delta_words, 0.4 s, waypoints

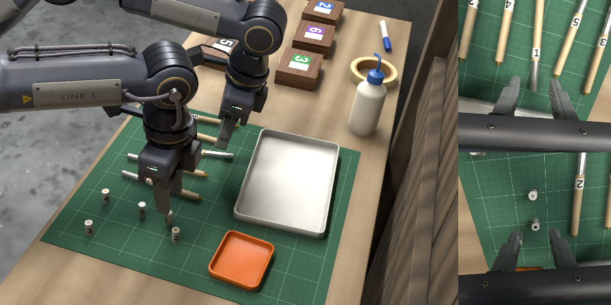R -50 653 626, 0 100 0, 31 0 95, 38. L 33 660 790, -21 98 3, 12 0 99, 37. Camera 717, 4 66 75, 100 -6 0

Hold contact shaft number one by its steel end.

R left 1 down 11 tipaway 0 close 10 L left 4 down 9 away 1 close 9
